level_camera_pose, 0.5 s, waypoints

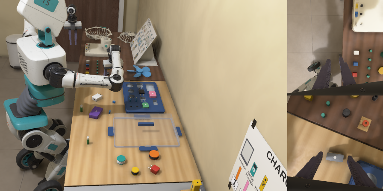R -125 1039 1763, -8 98 19, 93 0 36, 76. L -449 930 2081, 0 100 1, 96 0 28, 26. Base. Camera 1091, 5 55 84, 100 -10 0
R469760691492598519593500536076 L388732770500600501596500528026 B500500500

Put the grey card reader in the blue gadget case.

R469765691
